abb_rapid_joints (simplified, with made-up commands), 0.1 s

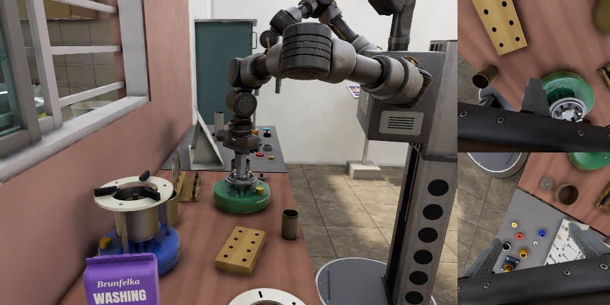R joints 140 11 -131 104 -50 41 -142, 500 -132 353, 0 0 -100, 62 78 0, 110. L joints 113 48 -120 106 -73 11 20, 498 371 181, -1 0 -100, 81 -59 0, 0. Torso joints 661. Base. Camera 299 1251 542, 24 -92 -31, -97 -26 0
T_ROB_R: MoveAbsJ [140.4,11.0,-131.3,104.2,-49.7,40.8,-141.9], v10, fine, tool0;
T_ROB_R: g_MoveTo 110.0;
T_ROB_L: MoveAbsJ [112.5,48.1,-120.2,106.5,-73.4,10.9,19.7], v10, fine, tool0;
T_ROB_L: g_MoveTo 0.0;
Set_torso [660.6];
Set_base [0.0,0.0,0.0];

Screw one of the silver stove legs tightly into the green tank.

T_ROB_R: MoveAbsJ [140.3,10.8,-131.4,104.1,-49.7,40.9,-141.9], v10, fine, tool0;
T_ROB_L: MoveAbsJ [112.5,48.1,-120.2,106.3,-73.3,10.9,19.6], v10, fine, tool0;
Set_base [1.0,0.0,0.3];
